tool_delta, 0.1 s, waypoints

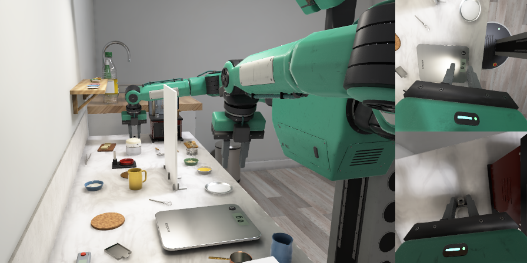R -293 381 1509, -5 96 26, 98 -1 22, 26. L 87 248 738, -4 97 25, 99 1 11, 30. Base. Camera 405, 0 23 97, 100 -1 0

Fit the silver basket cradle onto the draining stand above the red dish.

R500500509500500500500 L500500500 B500500500
